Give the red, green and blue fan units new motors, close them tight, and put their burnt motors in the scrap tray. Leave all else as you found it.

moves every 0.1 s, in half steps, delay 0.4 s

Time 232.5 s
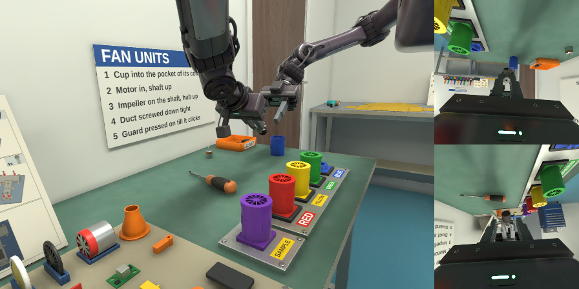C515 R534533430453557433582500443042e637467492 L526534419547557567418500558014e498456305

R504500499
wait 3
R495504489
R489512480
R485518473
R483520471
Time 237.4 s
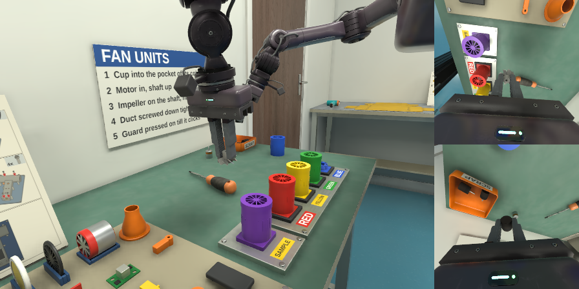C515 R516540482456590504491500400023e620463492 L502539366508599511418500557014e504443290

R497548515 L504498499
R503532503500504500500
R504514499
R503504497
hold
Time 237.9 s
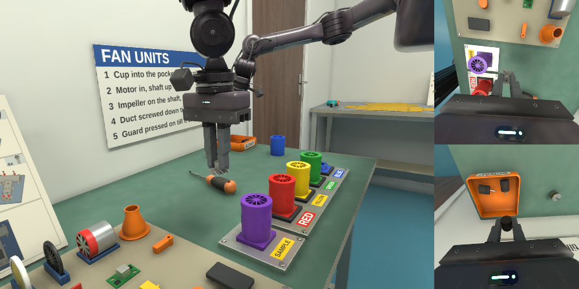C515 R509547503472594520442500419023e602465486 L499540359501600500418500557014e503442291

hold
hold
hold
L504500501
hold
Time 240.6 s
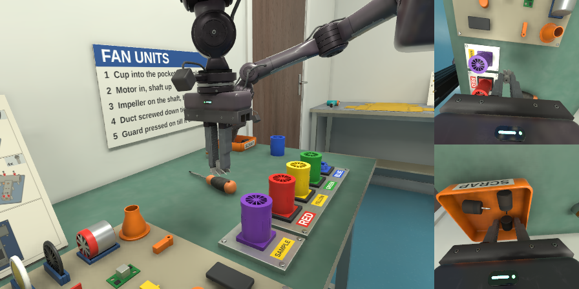C515 R508569504473594520441500419034e596475479 L500540360501600500418500557014e503442292

R504486499e494490501
R504470499e498482507
R502444500e505474513
R502420500e508470517
R501406496e508462517
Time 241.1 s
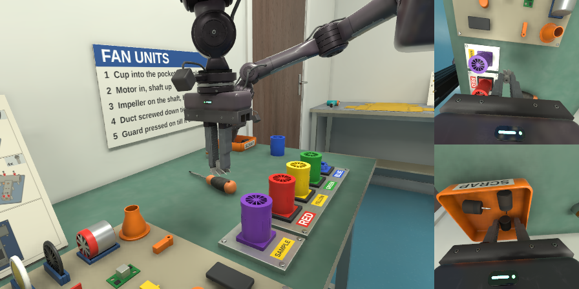C515 R508569504473594520441500419034e596475479 L500541360501600500418500557014e503442292

R498406490500498500500e501460512
R488424474500492500500
R474448453500486500509
R461474431500480500500
R451490417500474500500
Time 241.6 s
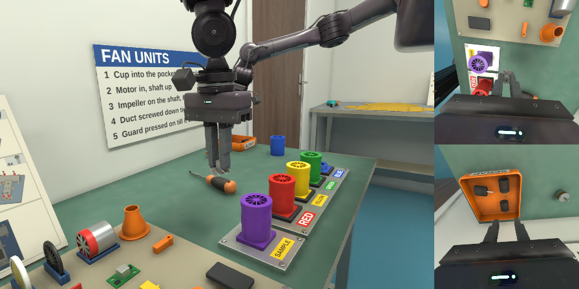C515 R508550503472594520442500419034e599467484 L500540360501600500418500557014e503442292

R448498410500472500500
R449500409500474500500
R459514422500476500500e449504461
R467532440500480500500e458508463
R481548463498488500500e472522468
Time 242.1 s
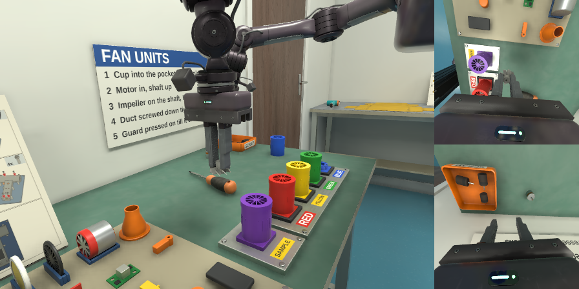C515 R497540487469594515457500410043e594463482 L500541360501600500418500557014e503442292

R493562481e483528473
R501554496500498502500
R502534500
R504516501
hold
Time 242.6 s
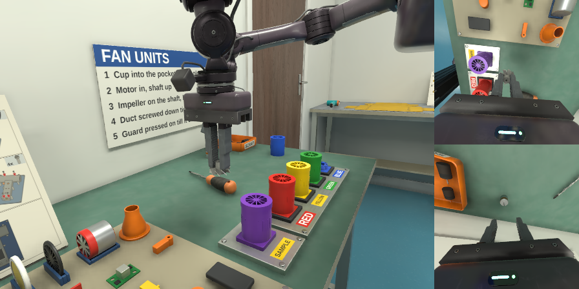C515 R488549470468594509474500404043e583465473 L499541359501600500418500557014e503442292

R504498499
hold
hold
hold
R504498501
R505498503
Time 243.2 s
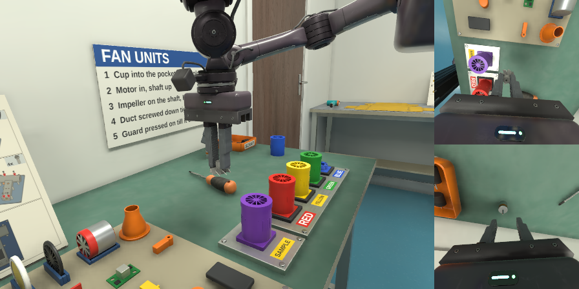C515 R487556469467594509474500403043e582469470 L500540359501600500418500557014e503442292

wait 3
R508506506
R511518512
R511534510
R507546504
R504540499
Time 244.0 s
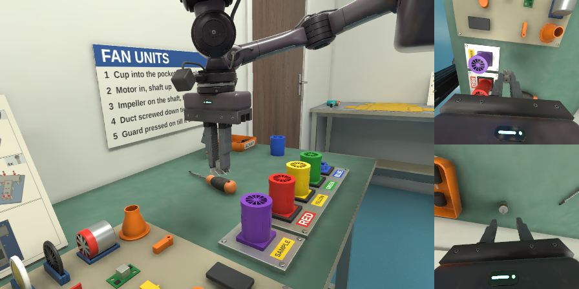C515 R487556470467594509474500403043e582469471 L500541359501600500418500557014e503442292

R501524498
R504510499
hold
hold
R504498501500500500471
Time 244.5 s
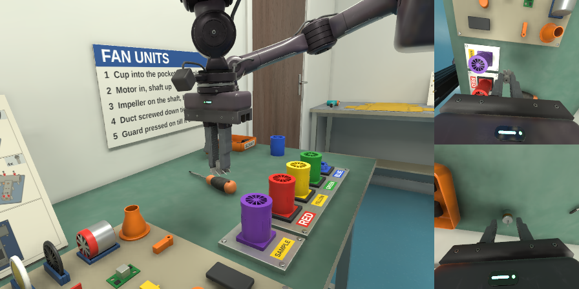C515 R489565472467594509474500403043e582473468 L500541360501600500418500557014e503442292

hold
hold
hold
hold
hold
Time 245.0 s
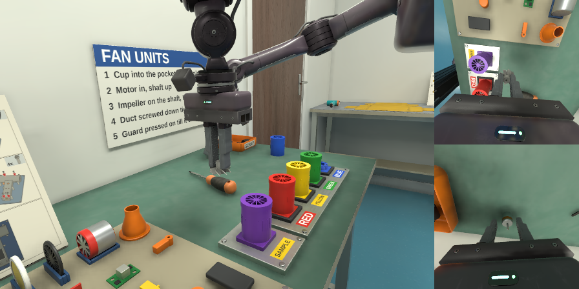C515 R489567472467594509474500403043e582474468 L500540359501600500418500557014e503442292

hold
hold
R502480500
R502458500
R504428501
R508408498e504456524
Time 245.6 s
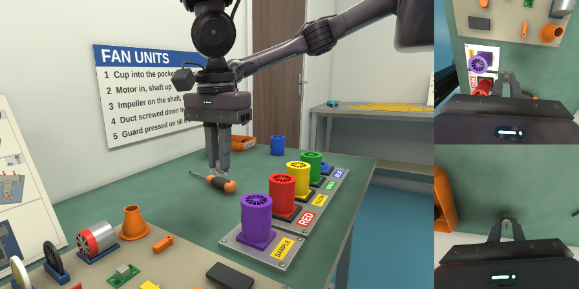C515 R489567472467594509474500403023e582474468 L500541359501600500418500557014e503442292

R515404492500496500500
R529418483500490500500
R554446469498482499500
R578472455498472499500
R592490445500466500500
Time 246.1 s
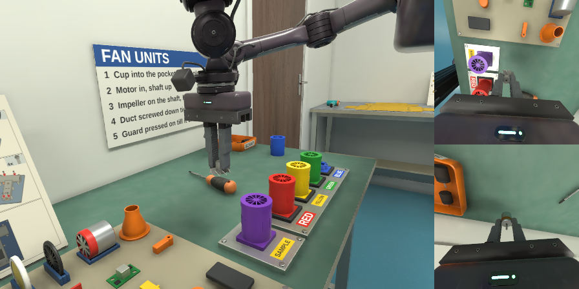C515 R489550471467594509475500403023e584468473 L500541360501600500418500557014e503442292

R599498441500464500500e569498537
R601500439500464500500
R601502439500462498500
R601502439498462499500
R601502439498462500500
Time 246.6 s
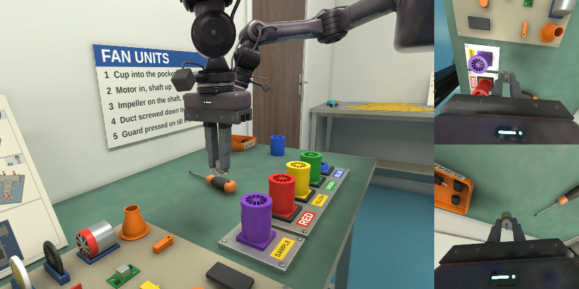C515 R507539460465594501498501400023e598464484 L500540360501600500418500557014e503442292

R601502439500464500500e557498513
R601500439500464498500e552494512
R601500439500462498500e552496510
R601502441500464500500e550498504
R597504442500464500500
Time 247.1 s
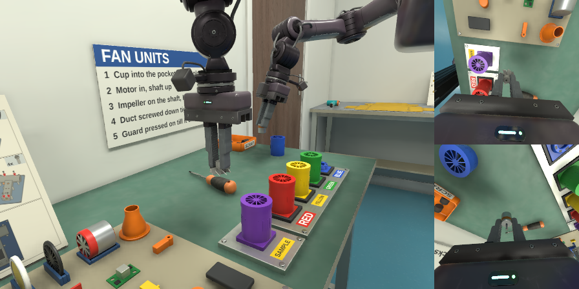C515 R535540444467594489533501405023e617464491 L500540360501600500418500557014e503442292

R590510446498466499500
R569530461498476499500
R545548475500486500500
R521546487500492500500
R507532496
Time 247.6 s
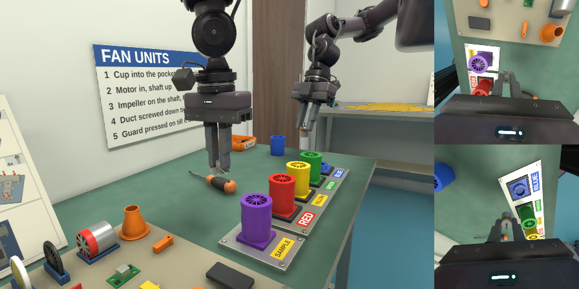C515 R562540428473594479563501422023e632463493 L500540360501600500418500557014e503442292

R502516500
hold
hold
hold
hold
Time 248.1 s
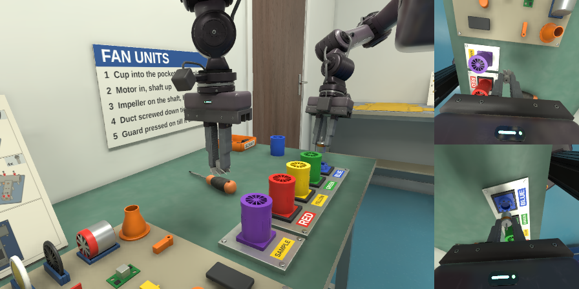C515 R570551423476594476571500429023e637467492 L500540360501600500418500557014e503442292

R502500500
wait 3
R502512501
R502526501
R502530501
R502530501
R502528500
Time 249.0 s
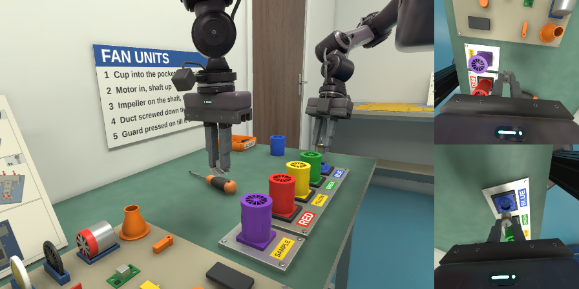C515 R570551423476594476571500429023e637468492 L500540360501600500418500557014e503442292

R502522500e494504499
R502518500
R502514500500500500511
R504508499
R502502500
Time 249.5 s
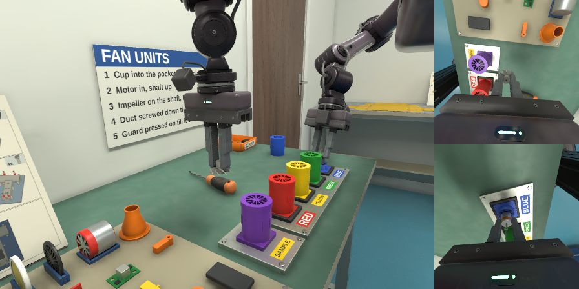C515 R570560423476594476571500429023e638471491 L500540360501600500418500557014e503442292

hold
hold
hold
R502484501503500497500 L515500511
R502462501507500494500 L530500524
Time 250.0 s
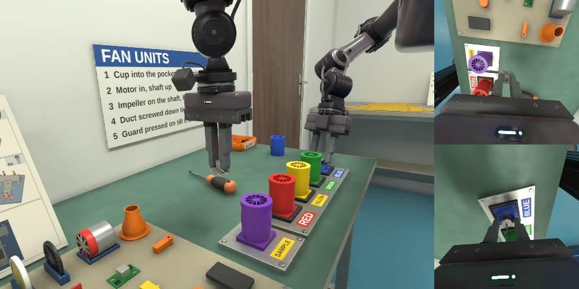C515 R570562423476594476571500429034e637472491 L500540360501600500418500557014e503442292

R502434501510498489500 L551498543
R504414507513494487500 L570498561e470490579
R498420525515476486500e436454507 L581498571e467490603
R490440544516454488532e445430509 L586498574e475498609
R481464566515428492500e461422507 L588498574e482504615
R473486585511408495500e474434504 L585498572e491506617
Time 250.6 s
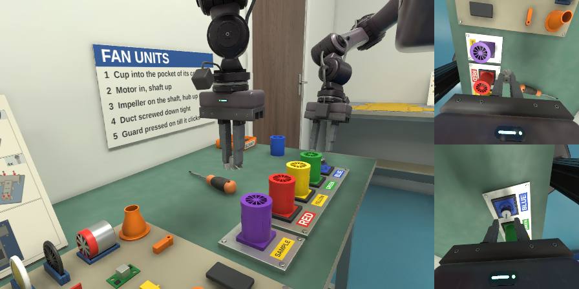C515 R570551424482596481571500430034e632469492 L508541367501600500418500557014e500442298

R469496592510398498500e477446499 L585498572
R467498594510394500500e476458495 L586500574
R465498595511394502500e478470495 L585500572
R463498593509394504500e483476496 L585498572
R464502589508398506500e487480497 L585498572e548490614
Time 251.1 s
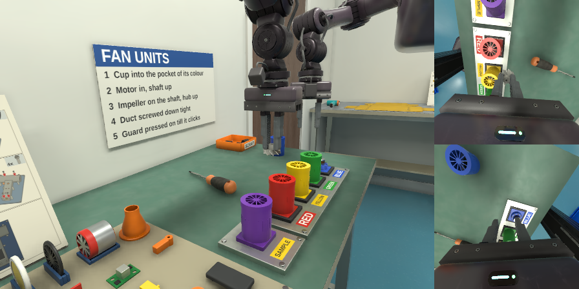C515 R565541441498599488599500485043e621452494 L531540388500600500418500557014e494441328

R468510582508406506500 L583498573e557486608
R478530561506430507500 L583500571e560502595
R484548537503456505500e487528497 L580504567
R491546514502478501500 L564520553
R498532500 L546534536
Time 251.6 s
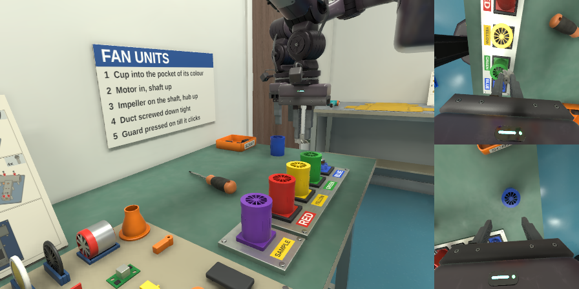C515 R554541467502600497567500574066e617444493 L554541409500600500418500557014e502443361

R499516496500498502500 L522534515
R501504494 L507528502
L500516498
hold
hold
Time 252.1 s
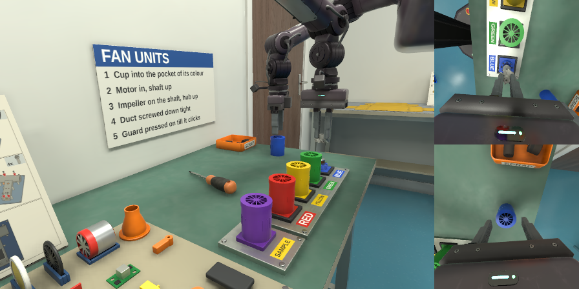C515 R551552474500600500543500590066e614447492 L571546424501600500418501557014e517447382

hold
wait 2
R501498496 L499498494
R501498494
hold
R500498498
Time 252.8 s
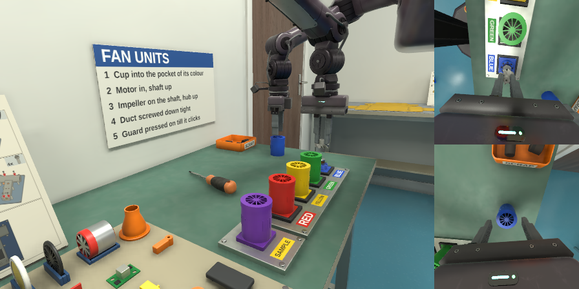C515 R551552474500600500542501591066e614448493 L571549424501600500418500557014e518449383

hold
L499500496
R501508496 L499510496
R503520495 L499520494
R503536497 L499522494
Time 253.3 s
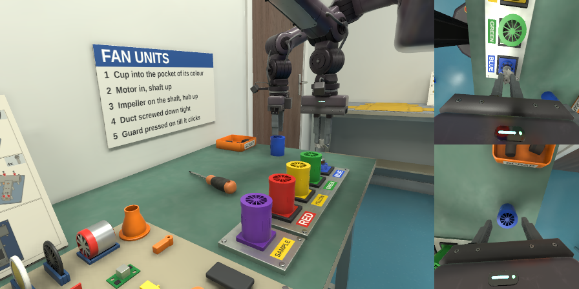C515 R551552474500600500542500591066e614448492 L571549424501600500418500557014e518449383

R500546500 L499520496
R500548498 L501518498
R501544498 L501518498
R501532498 L499520496
R501520498 L499526496
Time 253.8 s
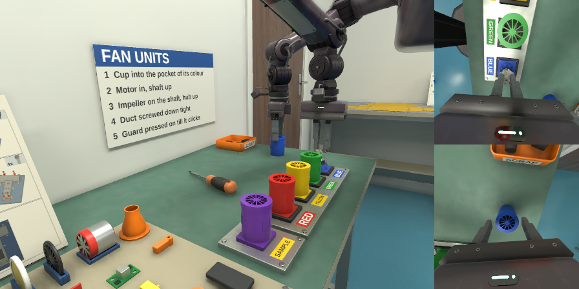C515 R552558474500600500542500591066e613450492 L570553423501600500418500557014e518451383

R500510498 L499528496
L499528496
L499528496
R500498498500500500480 L499530496
R500498500
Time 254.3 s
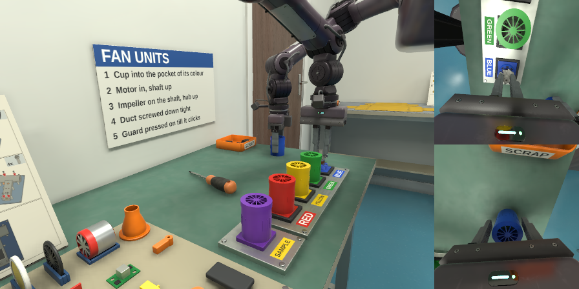C515 R552568474500600500542500591066e611456491 L571557424501600500418500557014e518454383

L499530494498500500500
hold
hold
hold
hold
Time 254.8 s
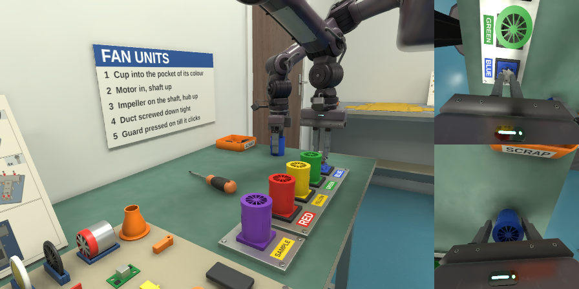C515 R552568473500600500542500591063e610456491 L571558424500600501418500558014e519455383

hold
hold
hold
R500498502
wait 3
L499522494
L499512494
L499506494e503494503
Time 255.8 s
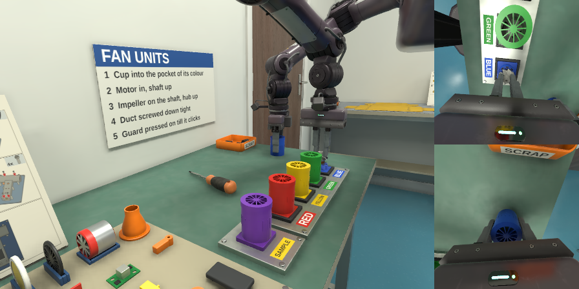C515 R552568474500600500542500591051e611456491 L571558424500600501418500558014e519455383

R500498498 L499500494500500500512e503492503
R499498496502500500500 L499498494e500498500
hold
hold
hold
hold
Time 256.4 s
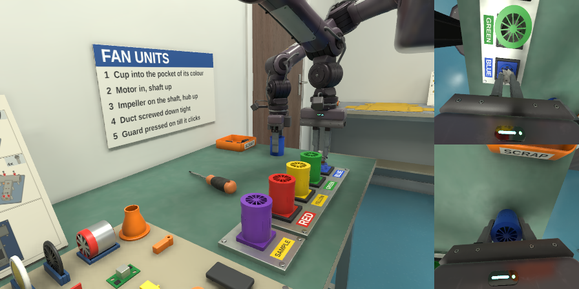C515 R552568474500600499542501591051e611456491 L571557424501600500418500558014e519453384

hold
hold
R501484498 L499484496
R501462498 L499464496
R500432498 L496440493
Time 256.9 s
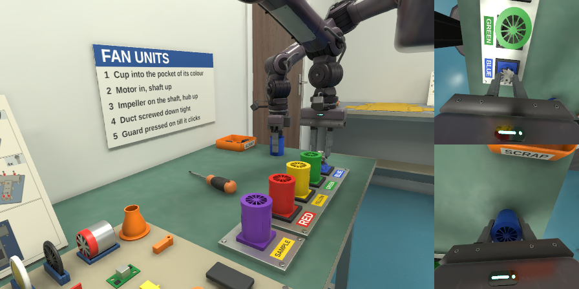C515 R551568474500600500542500591051e610456491 L571557424500600500418500558026e519453384

R501410496500498500500e514456507 L490426486
R504404489500490500500 L470438468
R507414480500476498500 L449462451
R512442464500450498500 L431484436
R516468449500424500500 L421496428
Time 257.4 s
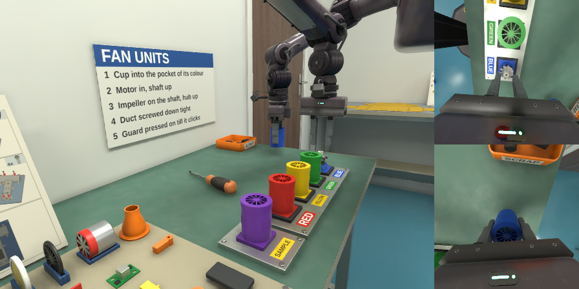C515 R551557474500600500542500591051e613452492 L570548423501600500418500558026e517449382

R524488439502408500500e491480496 L420500425e449484407
R527496432500398500500e482480494 L420500425e458480403
R526500430500396500500 L421498426
R526500430500396500500 L421500426
R526500430500396500500 L420500425
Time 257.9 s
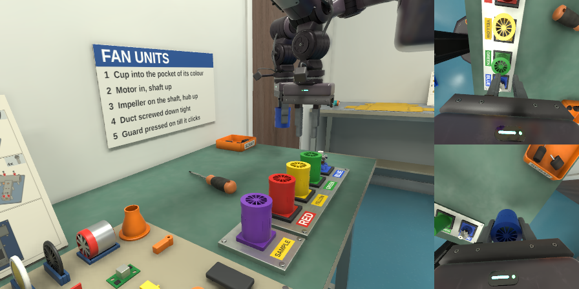C515 R555540465500600500497500600051e617442493 L553540407501600500418500558026e504442365

R526498430500396498500 L420500425
R526498430500394498500e459484483 L421500426e501490393
R526500430500394500500e457484482 L419500427
R527500432500396500500e451488477 L421500426
R527502434500402500500 L423500428
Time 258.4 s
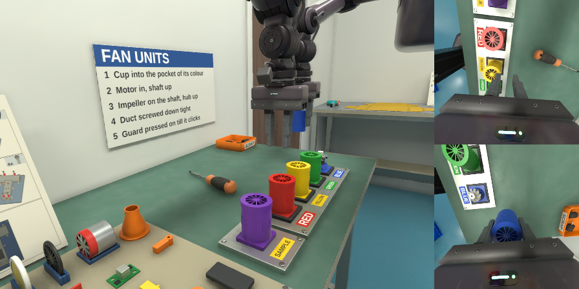C515 R562540446500600500414500551051e612438491 L530540387501600500418500558026e495438335

R522514445498418500500 L429498435e526522411
R517526461498438499500 L437498443e525522432
R509528479500464500500 L455500459e518512457
R504526493500486500500 L474498477499500502500
R504516499 L492498492
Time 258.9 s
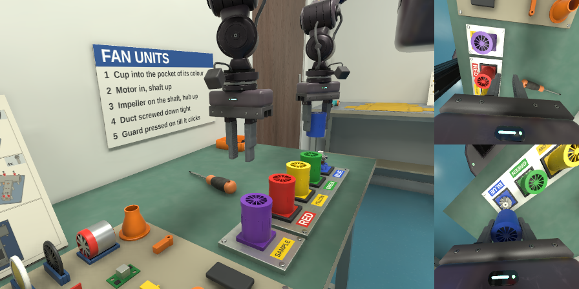C515 R569541428500600500410500457051e599435485 L508540367501600501418500558026e498437304

hold
hold
hold
hold
L502498500
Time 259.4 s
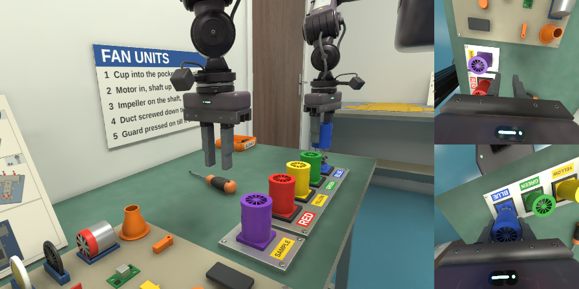C515 R570547424501600500422500437051e593439482 L499540359500600500418500558026e503441292

R504500501 L502498501
L503498503
hold
hold
hold
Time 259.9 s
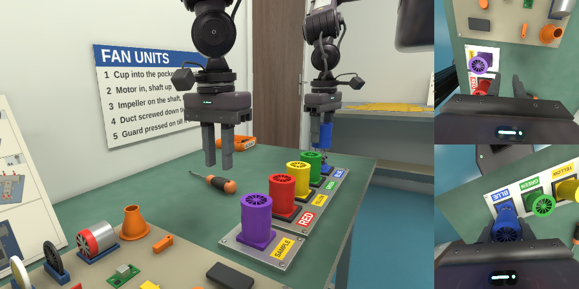C515 R570547424501600500422500438051e593439482 L499540359500600500418500558026e503441292

R504512501
R504528501
R502544501500500502500
R500550502
R502542500
R504530499
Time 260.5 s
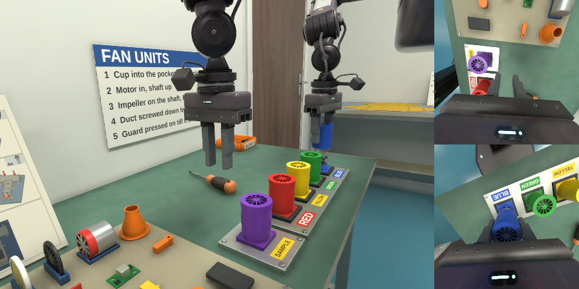C515 R571548424501600500422500438051e593439482 L499540359500600500418500558026e503441292

R504520499
R502514501500508500500
R502508500500550500500
R502502500500594500500
R502500500500614502500
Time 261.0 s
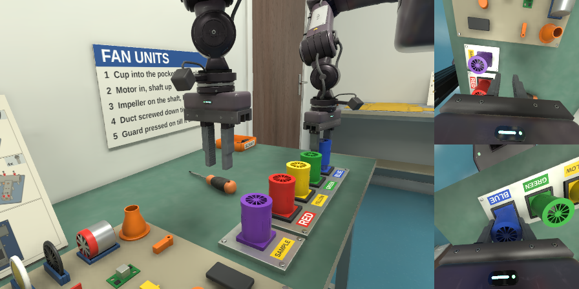C515 R571560424500600500422500438051e590447481 L499540359500600500418500558026e503441292

R502500500500618502500e519526512
R502500500500618502500
R500500500500618500500
R500500500500616500500
R500500502500618502500
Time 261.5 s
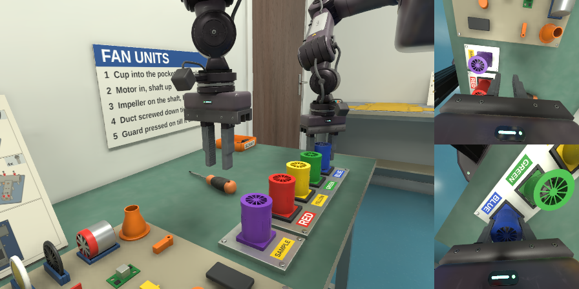C515 R571562424500600500400500492051e593453483 L499540359500600500418500558026e503441292

R502500501500618502500e515520503
R502500501500616500500
R502500501502618500500
R502500501502618500500
R502500501500616500500
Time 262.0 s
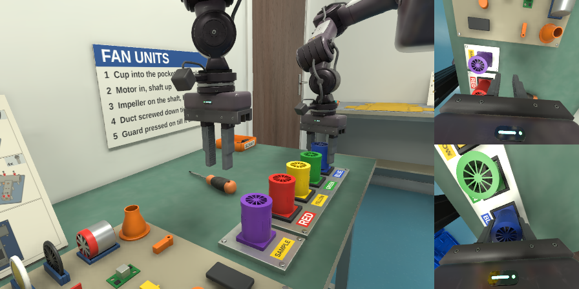C515 R571562424500600500450500587051e598461485 L499540359500600500418500558026e503441292

R502500501500616500500e508512500
R502500500502616500500e491496498
R502500500502616500500
R502500500500618500500e502504500
R502500501500618500500e498496500
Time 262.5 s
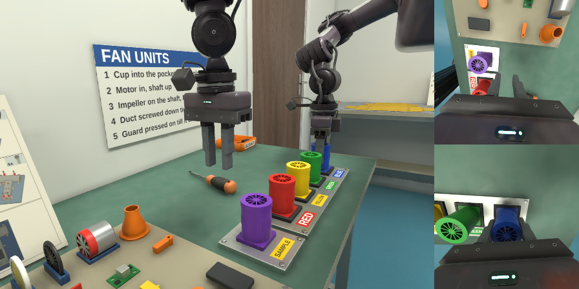C515 R571562424500600499556500583051e603467485 L499540359500600500418500558026e503441292

R502500501500616500500
R504500501500616500500e498498499
R504500501500618500500e496494499
R502500500500618500500e500502500
R504500499500618500500e499498502
